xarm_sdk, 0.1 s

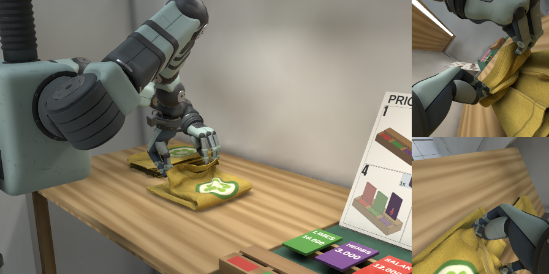R 408 76 64, 7 -39 -92, -15 91 -39, 0, tips 11 35 104, 18 41 105, 2 42 105, -11 39 103. L 537 73 65, -7 -45 -89, 14 88 -46, 0, tips 11 -34 104, 18 -40 105, 2 -41 106, -11 -38 102. Base. Camera -318 -1037 465, 59 77 -23, 78 -62 -5
right.set_servo_cartesian([408.4, 75.5, 64.4, -156.7, 0.1, -170.7])
right.set_gripper_position(0)
right.move_thumb(10.8, 34.9, 104.2)
right.move_index(18.0, 41.3, 105.2)
right.move_middle(2.1, 41.7, 105.1)
right.move_ring(-10.7, 38.7, 102.6)
left.set_servo_cartesian([536.5, 72.6, 65.3, -152.8, 0.2, 171.1])
left.set_gripper_position(0)
left.move_thumb(10.7, -33.8, 103.9)
left.move_index(18.2, -39.7, 104.7)
left.move_middle(2.3, -41.5, 105.9)
left.move_ring(-10.8, -38.5, 102.3)
base.move(0.0, 0.0, 0.0)

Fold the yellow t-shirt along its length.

right.set_servo_cartesian([408.5, 83.8, 57.5, -155.8, 0.5, -169.7])
right.move_thumb(18.2, 71.4, 81.0)
right.move_index(14.7, 18.5, 92.5)
right.move_middle(4.6, 30.3, 98.4)
right.move_ring(-10.7, 38.6, 102.5)
left.set_servo_cartesian([537.5, 80.8, 57.7, -152.1, 0.1, 170.1])
left.move_thumb(18.2, -69.6, 81.4)
left.move_index(14.1, -17.1, 90.9)
left.move_middle(5.0, -28.4, 98.0)
left.move_ring(-10.6, -38.8, 102.1)
base.move(-0.1, 0.0, 0.0)
